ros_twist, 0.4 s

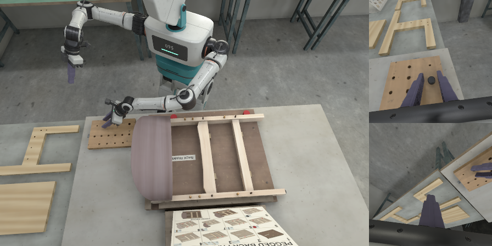R 493 -419 1055, 47 -17 -87, 35 94 0, 0. L 562 -228 854, 36 -61 -71, -86 -51 0, 36. Base. Camera 863 451 1911, -42 -22 -88, -45 89 0

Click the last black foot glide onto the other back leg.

right_twist: {linear: {x: 0.000, y: 0.000, z: 0.000}, angular: {x: 0.00, y: 0.00, z: 0.00}}
right_gripper: {position: 0.000}
left_twist: {linear: {x: -0.001, y: 0.001, z: -0.023}, angular: {x: 0.00, y: 0.00, z: 0.00}}
left_gripper: {position: 0.036}
cmd_vel: {linear: {x: 0.000, y: 0.000}, angular: {z: 0.000}}
